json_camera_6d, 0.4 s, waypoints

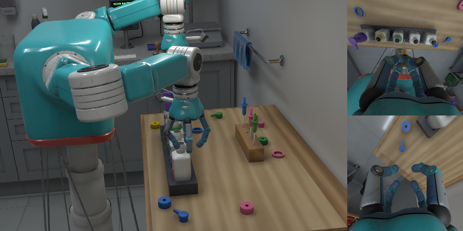R 36 70 1110, 6 92 38, 100 -7 3, 40, tips 0 -26 123, 27 0 123, 0 27 123, -27 0 123. L 8 -127 1354, 5 93 38, 80 19 -57, 2, tips 0 5 123, 8 0 123, 0 -10 124, -7 0 123. Base. Camera 730, -5 -92 -38
{"right": {"position": [0.036, 0.070, 1.110], "rotation": [-0.060, -0.376, 0.925, 0.997, -0.075, 0.034], "gripper": 0.040, "thumb": [0.000, -0.026, 0.123], "index": [0.027, 0.000, 0.123], "middle": [0.000, 0.027, 0.123], "ring": [-0.027, 0.000, 0.123]}, "left": {"position": [0.008, -0.127, 1.354], "rotation": [0.594, -0.329, 0.734, 0.803, 0.188, -0.566], "gripper": 0.002, "thumb": [0.000, 0.005, 0.123], "index": [0.008, 0.000, 0.123], "middle": [0.000, -0.010, 0.124], "ring": [-0.007, 0.000, 0.123]}, "base": [0.000, 0.000, 0.000]}

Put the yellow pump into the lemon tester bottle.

{"right": {"position": [0.036, 0.070, 1.110], "rotation": [-0.060, -0.376, 0.925, 0.997, -0.075, 0.034], "gripper": 0.040, "thumb": [0.000, -0.027, 0.123], "index": [0.027, 0.000, 0.123], "middle": [0.000, 0.027, 0.123], "ring": [-0.027, 0.000, 0.122]}, "left": {"position": [0.008, -0.128, 1.354], "rotation": [0.594, -0.328, 0.734, 0.803, 0.189, -0.565], "gripper": 0.000, "thumb": [0.000, -0.007, 0.116], "index": [-0.008, -0.002, 0.113], "middle": [-0.001, 0.011, 0.111], "ring": [0.011, -0.002, 0.112]}, "base": [0.000, -0.001, 0.020]}
